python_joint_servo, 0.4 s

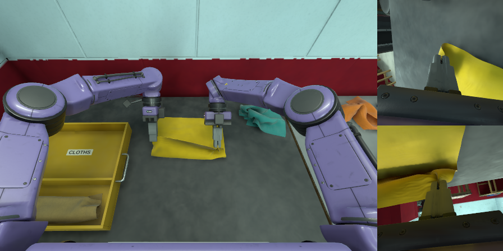R joints 95 8 45 56 106 126 -13, 451 -108 57, -77 0 -64, 0 -100 1, 2. L joints 97 17 55 64 -1 -120 -13, 469 132 72, -66 0 -75, 75 0 -66, 2. Torso joints 732. Base. Head 0 54. Camera 123 0 638, 58 0 -81, 0 -100 0
right.servo_j([1.663, 0.131, 0.788, 0.979, 1.856, 2.195, -0.221])
right.gripper.move(0.002)
left.servo_j([1.692, 0.297, 0.959, 1.120, -0.024, -2.099, -0.234])
left.gripper.move(0.002)
torso.move(0.732)
base.move(0.000, 0.000, 0.000)
head.move(0.000, 0.951)

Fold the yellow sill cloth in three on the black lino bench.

right.servo_j([1.494, -0.071, 0.596, 0.541, 1.720, 2.638, -0.704])
right.gripper.move(0.001)
left.servo_j([1.604, 0.189, 0.931, 0.884, 0.130, -2.274, -0.219])
left.gripper.move(0.000)
head.move(-0.003, 0.949)
